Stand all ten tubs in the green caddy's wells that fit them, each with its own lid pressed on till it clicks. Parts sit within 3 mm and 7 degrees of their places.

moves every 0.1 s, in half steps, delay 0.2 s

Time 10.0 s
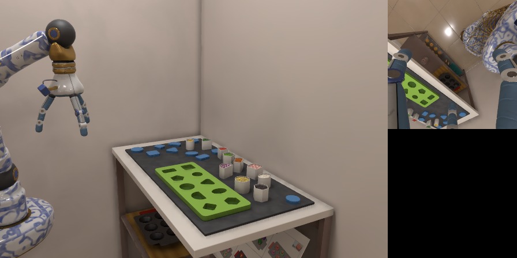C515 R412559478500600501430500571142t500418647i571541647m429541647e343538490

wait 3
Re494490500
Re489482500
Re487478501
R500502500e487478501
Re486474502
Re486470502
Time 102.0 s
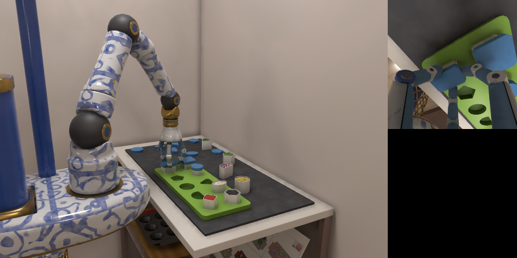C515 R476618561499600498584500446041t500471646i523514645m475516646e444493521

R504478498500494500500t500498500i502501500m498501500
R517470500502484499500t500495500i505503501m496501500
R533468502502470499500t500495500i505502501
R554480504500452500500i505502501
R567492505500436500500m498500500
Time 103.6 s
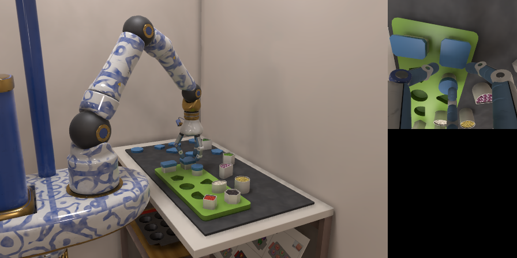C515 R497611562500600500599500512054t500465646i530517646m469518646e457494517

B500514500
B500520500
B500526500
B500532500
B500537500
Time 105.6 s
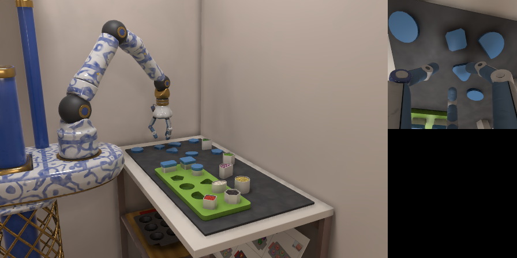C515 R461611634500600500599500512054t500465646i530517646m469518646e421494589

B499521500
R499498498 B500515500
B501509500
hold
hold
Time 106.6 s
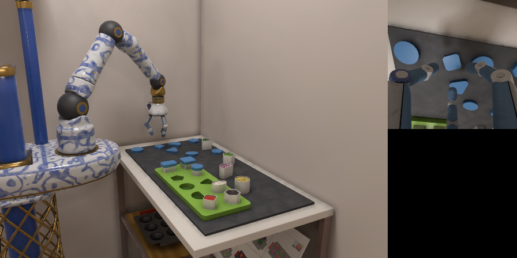C515 R456611643500600500599500512054t500465646i530517646m469518646e416494598

R501532497
R500544496
R500550496
R501550497
R500546500
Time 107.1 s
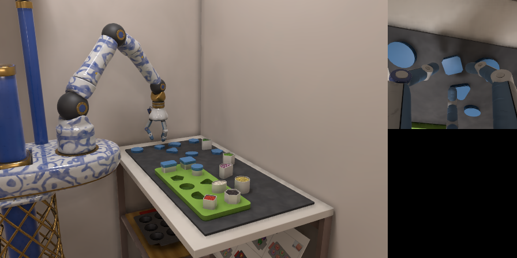C515 R457619643500600500599500512054t500465646i530517646m469518646e419498601

R500534500
R500522500
R499512498
hold
R500500500i501501501
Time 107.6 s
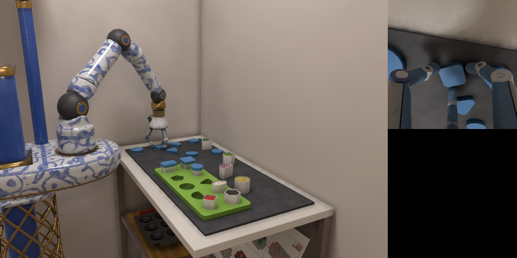C515 R457628643500600500599500511054t500465646i530517646m469518646e422502605

Rm500500501
Rt500502501i499500501m501499501
Rt500504500i496498500m504498500
Rt500505500
Rt500505500i495498500m505497500
Rt500505500i496498500
Rt500499500i499500500m504498500
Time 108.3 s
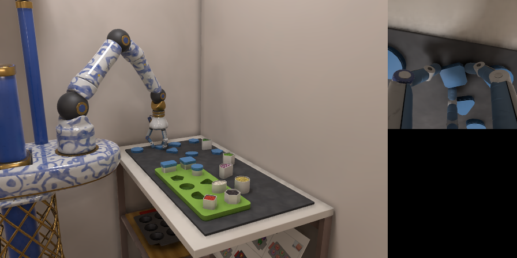C515 R457627643500600500599500512047t500470647i528516647m472516647e422502604

Rt500504498i494497498m506497498
Rt500511496i486492494m514492494
Rt500518493i479487490m521488490
Rt500518493i478487490m521487490
R501498497i479487491
R501486493500498500500i480487491m519488491
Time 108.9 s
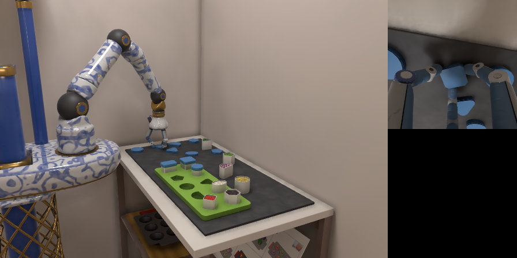C515 R457628643500600500599500512042t500471646i525515646m475515646e422502605

R507470484
R515442462500498500500
R522420437500496500500
R533410411500494500500
R539416394498494501500
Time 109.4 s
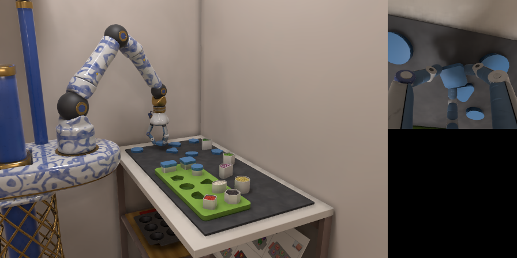C515 R460614633501600501599499514042t500471646i525515646m475515646e420494596

R541436384498494501500
R542460381498492501500
R543482383498492501500
R543494383498492501500i481486491m519487491
R542500381498492501500
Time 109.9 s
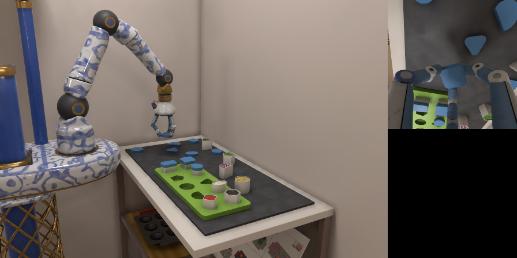C515 R470602606501600501598499520042t500471646i525515646m475515646e417485576

R543500383498494501500
R541500384498494501500
R539500385498492501500
R539500385500492500500
R541500384500494500500
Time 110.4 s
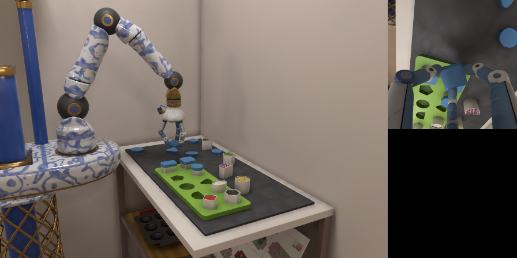C515 R481602575500600501596500527042t500471646i525515646m475515646e422485566

R543500383497494499500
R542500386497492499500
R540500386499492498500
R541500384499494498500i482485491m518487491
R541500384500494500500
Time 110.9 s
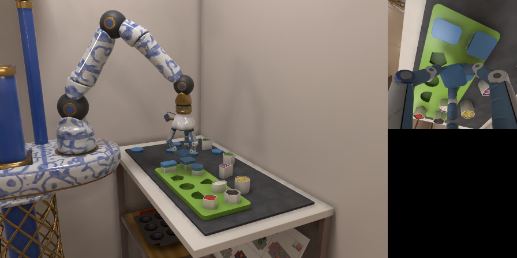C515 R492602544500600501594500534042t500471646i525515646m475515646e430488555

R542500386500492500500
R542502386499492498500
R541500384497492499500
R541500384497494499500
R541500388499494498500
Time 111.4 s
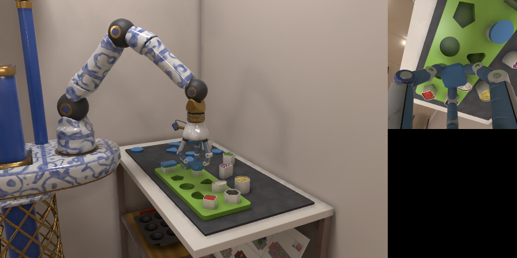C515 R503602513499600501592500540042t500471646i526514646m475515645e441497541

R536502397499494498500
R531500412499494498500m517486492
R524500438
R515500464499498498500
R507500484
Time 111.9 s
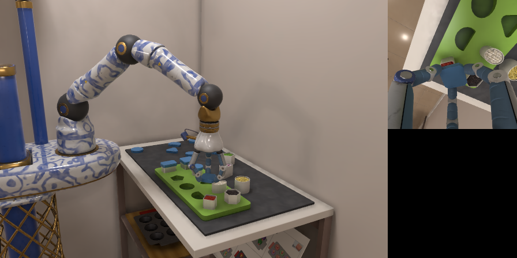C515 R512602488499600502589500545042t500471646i526514646m475514645e448510527

R502500495
hold
hold
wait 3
R499498503
hold
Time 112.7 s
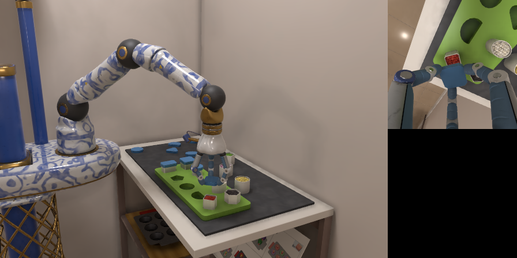C515 R513602486500600501589500545042t500471646i526514646m475514645e449511526

hold
hold
R498516501499502503500
R497532503498502505500
R499544503498502505500
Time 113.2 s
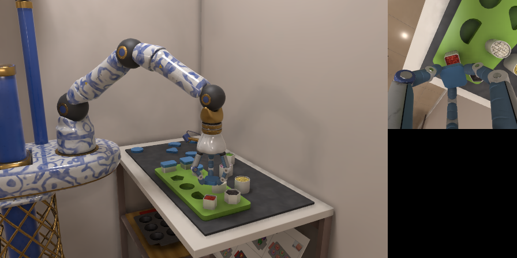C515 R513603486499600501589500545042t500471646i526514646m475514645e449512527

R498548501497502503500
R498540501
R498526501
R500518500500500500500
R500516500
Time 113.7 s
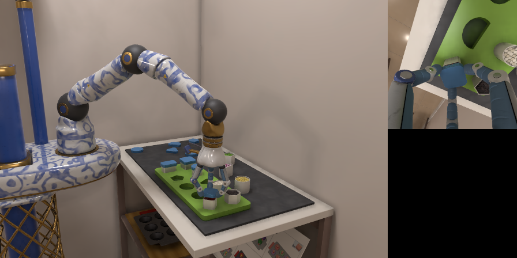C515 R512614486496600499590503544042t500471646i526514646m475514645e453516526

R500512500
R500508500i482485491m516485492
R500504500
hold
hold
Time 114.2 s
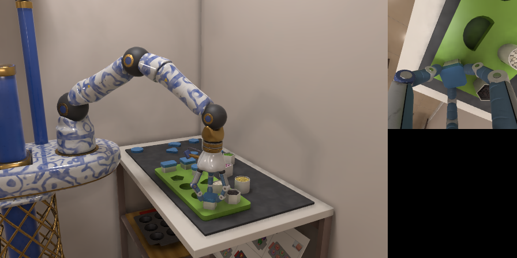C515 R512617486496600499590504544042t500471646i525514646m474513645e453518526

hold
R500506500
R500514500
R500516500t500519492i484485491m517487492
R500520500
R500520500
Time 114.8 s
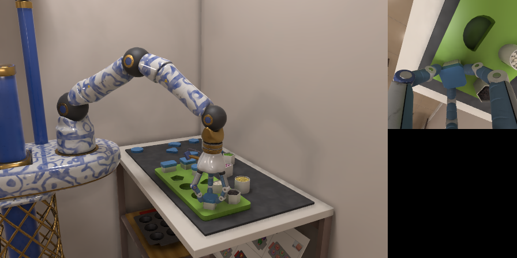C515 R512618486497600499590503544042t500470646i525513645m474513645e454518526

Rt500519493i480490492m520490492
R498508501
R498500501
hold
R500502500
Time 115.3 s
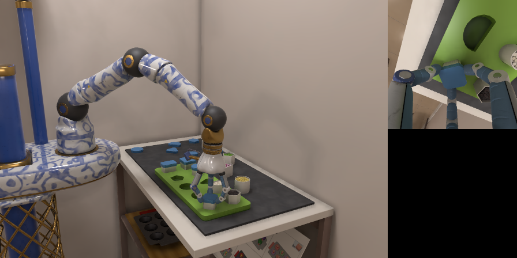C515 R512618486497600499590503544042t500470646i525514645m475514645e454518526

Ri480488491
hold
Rt500514496i484490494m515491494
Rt500505499i494497499m505497499
R500500500t500499500i500501500m499500500
Ri501501500m499501500
R500498500t500499500i501501500m499501500
R502484504t500498500i502501500m499501500
R506472510t500494500i505503500m495503500
R521470526500502500500t500493499i506503500m494503500
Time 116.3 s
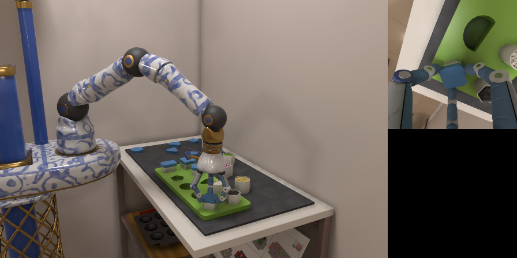C515 R512616487497600499590503544048t500468647i527516646m473515646e453517526

R539476547502504499500t500495500m495503501
R557486572501506497500t500498500
R570496588499506498500i501500501
R579500599499506498500
R581500599501506497500
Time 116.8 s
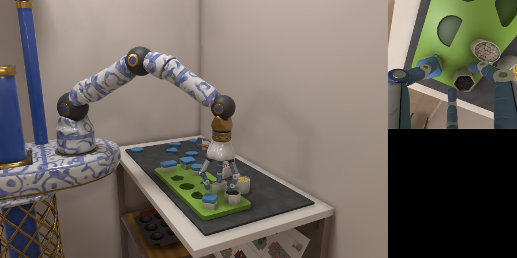C515 R526611504497600499592503540061t500461646i533519646m467519647e457519533

R575500593500506496500
R564502582500506496500
R546500559
R530500535501502497500
R515500516
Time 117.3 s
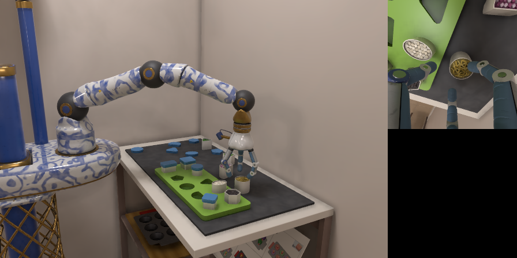C515 R543611524499600500593501536061t500461646i533519647m467519647e465532543

hold
hold
hold
hold
R499508498500502500500
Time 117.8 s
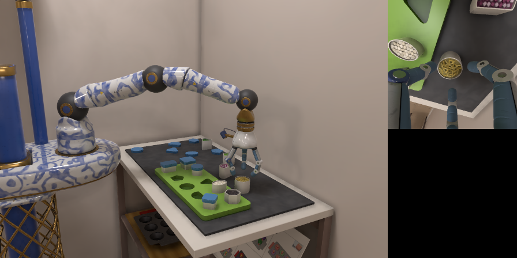C515 R544611526500600500594500535061t500461646i533519647m467519647e466533543

R498518496
R498526494
R498528496
R499528498
R500526500
R500520500
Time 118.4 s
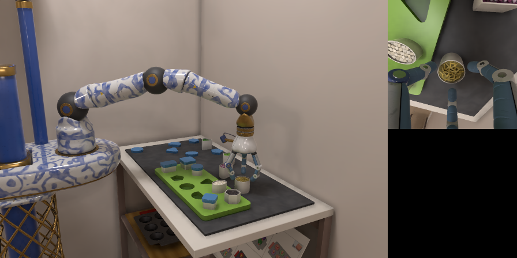C515 R543617525500600500594500534061t500461646i533519647m467519647e467536543

R500514500
hold
hold
hold
R499500498t500502500i497498500m503499500
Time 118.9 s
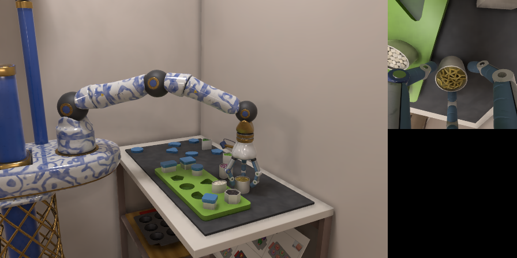C515 R544621525500600500594500534061t500461646i533519647m467519647e467537543

R497502499t500505500i495497500m504498500
Rm504498500
Rt500505500i495497500m504498500
Rt500505500i495497500m504498500
R500498500t500499500i499500500m504498500
R500488500t500503499i495497498m503498499
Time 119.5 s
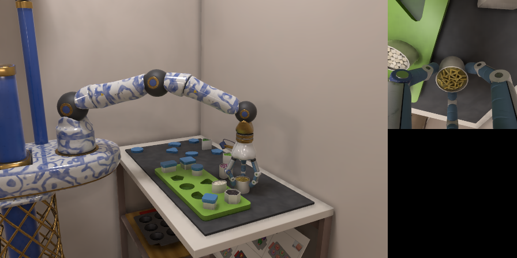C515 R543621525500600500594500534051t500466647i529516647m471517647e467537543

R498474501t500508498i489493496m509494497
R485450500t500514496i483490493m515491494
R467432498500498500500t500515495i482490493m517491493
R441434498500496500500i483490493e459404517
R419450498501496502500
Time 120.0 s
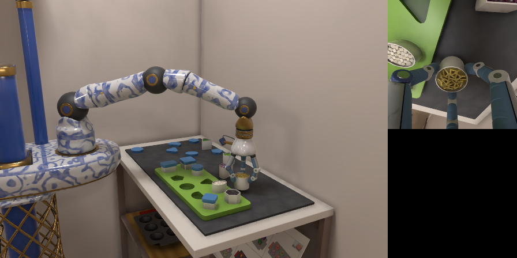C515 R541614524500600500594500535048t500467647i527516647m473515646e464528544

R402470497501494502500t500513496
R389486498501492502500i484489493
R384496497499492503500
R386498497499492503500
R397500497500494504500
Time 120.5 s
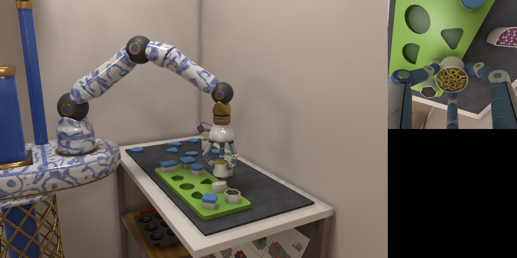C515 R514605524501600500592499540048t500467646i527516646m473516646e447502547

R415500498502496504500
R441500498501496502500
R463498500
R483498500
R496500500
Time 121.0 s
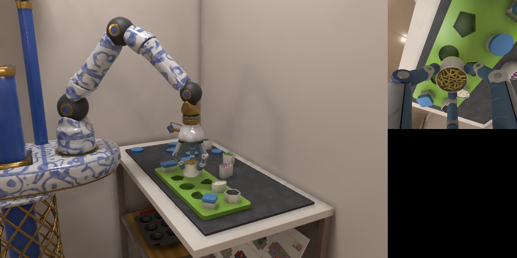C515 R495605523501600500590499544048t500467646i527516646m473516646e435492547

hold
R500500500501500502500
hold
hold
R500512500498500501500
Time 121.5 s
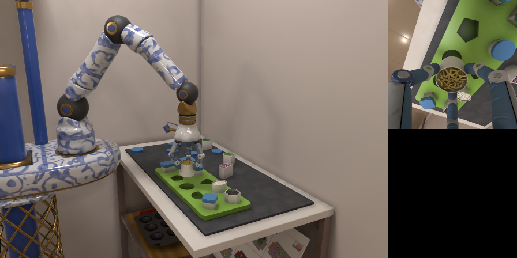C515 R494605523499600500590500544048t500467646i527516646m473516646e435492547

R500526500
R500538500
R498540501
R498536501
R500526500
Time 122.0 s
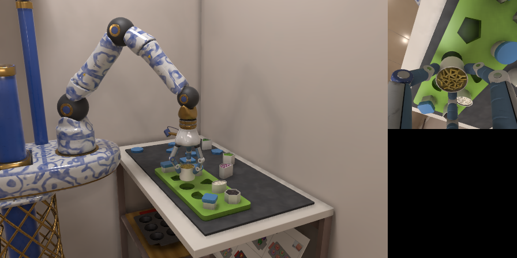C515 R494612523499600500590501544048t500467646i527516646m473516646e439495546

R500520500i484489493m515490494
R500514500
R500514500
R500514500
R500514500
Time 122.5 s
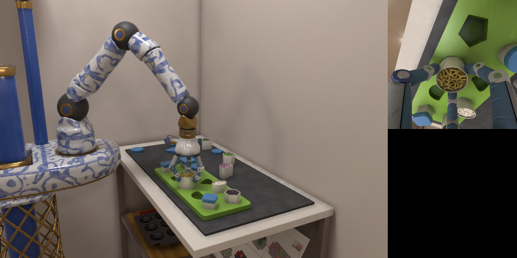C515 R494618523499600499590501544048t500467646i527516646m473516646e442498546

R500512500
hold
R500502500
hold
hold
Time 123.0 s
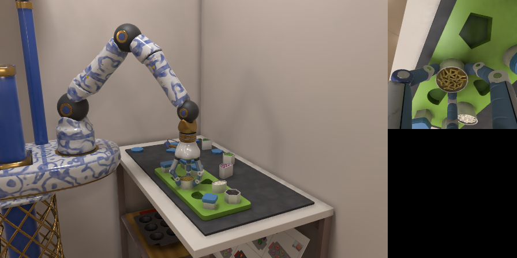C515 R494620523499600499590501544050t500466646i528516647m472516646e443499545

R500500500t500510497i488491496m512493496
Rt500503499i496497499m504497499
R500498500t500499500i501500500m499500500
R500496500t500499500i501501500m499501500
R500484500t500499500i501501500m499501500
R501470502t500498500i502501500m498501500
R501458513t500498500m498501500
R503458529500504500500t500498500
R511470558500510500500t500499500i502501500m498501500
R515488585500512500500
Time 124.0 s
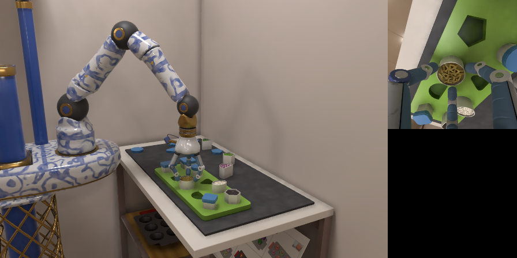C515 R494614525499600500590501543055t500463647i530517647m470517647e439495548

R520498606500514500500
R520500619500516500500
R520500624500518500500
R520500624500518500500
R520500624502518499500
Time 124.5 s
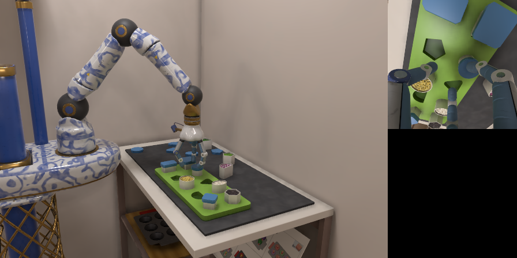C515 R499611550499600499595501532058t500462647i532518647m468518647e439495562

R523500625502518499500
R523500625500518500500
R522502623500518500500
R520500624501516497500
R520500624501516497500
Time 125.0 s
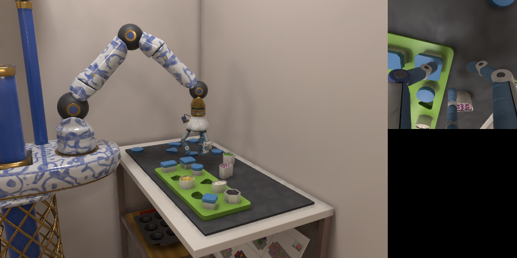C515 R505611587499600499599501513058t500462647i532518647m468518647e441500578

R521500625502518499500
R523502625502518499500
R522500623501518497500
R521500621501518497500
R519500611502516499500
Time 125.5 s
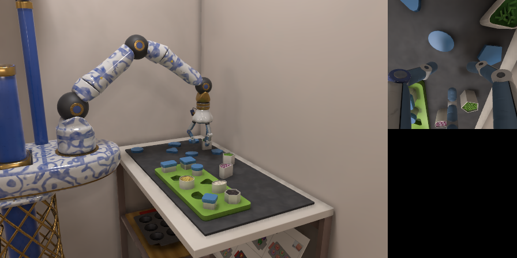C515 R511611620499600499600501497058t500462647i532518647m468518647e444512594

R518502596502512499500
R513500568501508497500
R508500542501506497500
R503500518
hold
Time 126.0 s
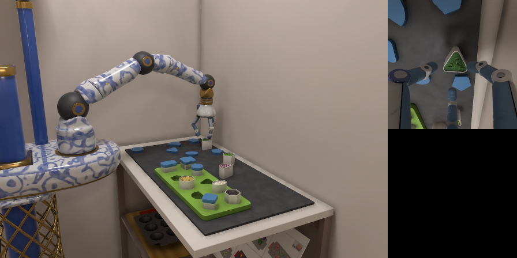C515 R514611642500600499599500486058t500462647i532518647m468518647e447527604

hold
hold
hold
R501508497500502500500t500503500i497499500m502499500
R501518497t500505500i495497500m504498500
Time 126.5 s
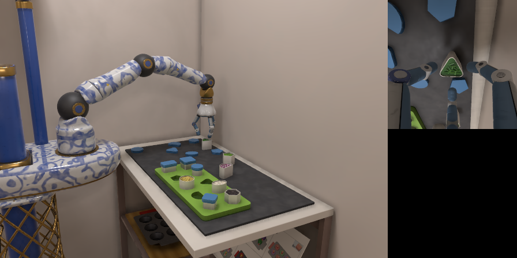C515 R514611643500600500599500486058t500462647i532518647m468518647e447527604

R503526497500502500500t500505500m504498500
R501530497t500501500i498499500m501499500
R501528497502502499500t500505499i493496498m506496498
R499526498t500502500i499500500m502499500
R499520498t500503499i495498498m504498499
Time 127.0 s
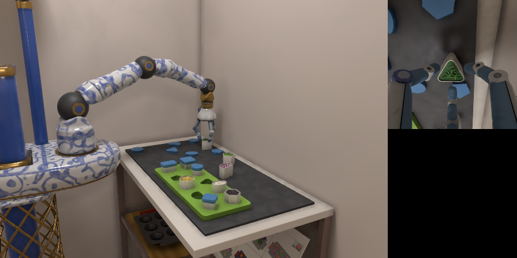C515 R515619642500600500599500484044t500469646i525514646m474515646e448529604

R500514500t500499501i502501501m499501501
hold
hold
hold
hold
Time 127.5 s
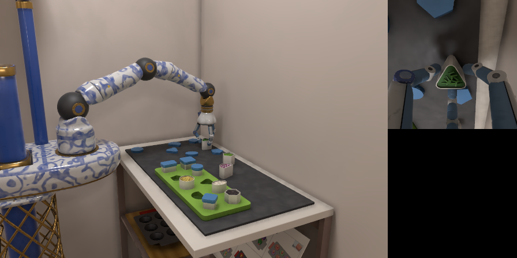C515 R515621642500600500599500484045t500469647i526515647m474515647e448531605

R498500501t500506500i495497500m504498500
R498502501
Rt500506500i495497500m504497500
Rt500501499i495497499m504497500
Ri497499499m504497500
R499498498t500505499i496498499m503499499
R499486492t500510497i490495496m509496496
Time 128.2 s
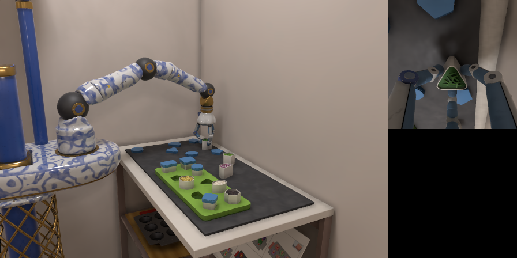C515 R515621642500600500599500484035t500473647i521512647m478512647e448531605

R498472484500502500500t500514495i485491493m514492493
R499448461500504500500t500510496i488492494m511493494
R498430438500506500500i488492494m511493495e481436475
R498434410498510501500t500510496i487492494
R497452393498512501500t500512496i486491493m513492494
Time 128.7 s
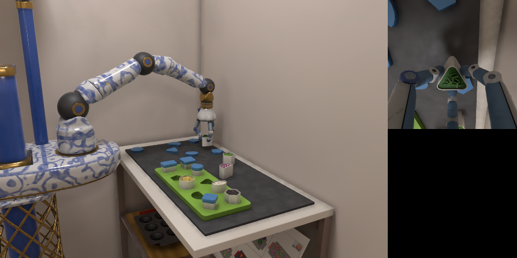C515 R514610632501600501598499481032t500476646i520512647m479512646e445521601

R498474384499512503500t500513495i484490492m515491493
R498490380499512503500t500514494i483490491m516490492
R498498380498514501500
R498500380500514500500
R498498380500512500500
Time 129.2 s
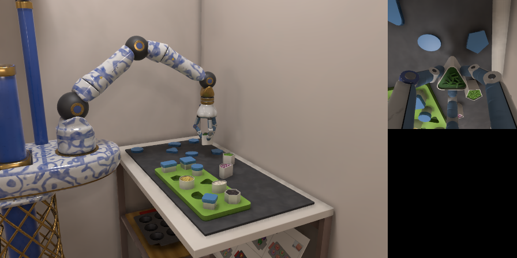C515 R514605604500600500596500470031t500476646i520512646m479512646e442507588

R498498380499512503500
R497500380499514503500
R497500382498514501500
R497498382498512501500
R497498382500512500500
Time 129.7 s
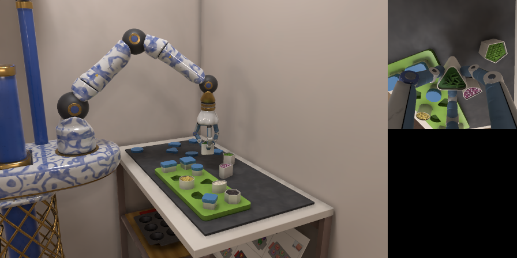C515 R513605569500600500591500458031t500476646i520512646m479512646e443502575

R499500382500514500500
R499500382498514501500
R498500395498512501500t500513495i484489492
R498500410500508500500
R498498436500506500500
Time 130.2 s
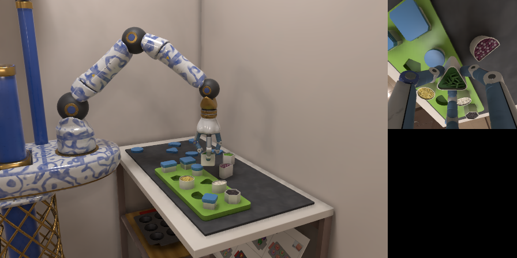C515 R513605540500600501586501448031t500476646i520512646m479512646e446501562

R499498461
R500500483497502499500
hold
hold
hold
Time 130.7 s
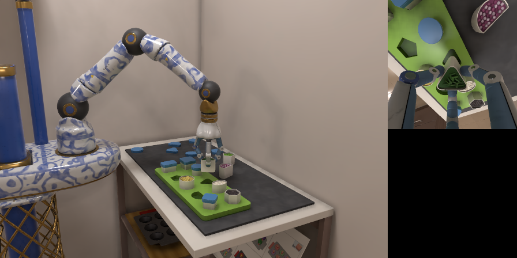C515 R513605532500600500584500446031t500476647i520512646m479512646e447502558

R498512501501500502500
R498526501
R500538500503500501500
R498540501
R498534501
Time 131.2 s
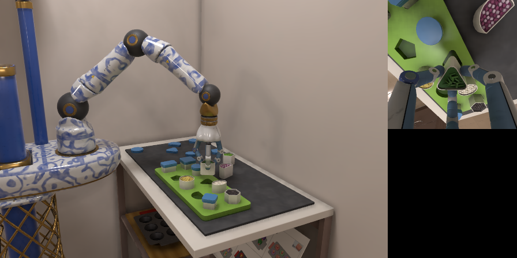C515 R512610532499600501584501446031t500476647i520512646m479512646e449504558

R501526502
R500520500
R500516500
R500514500
R500514500
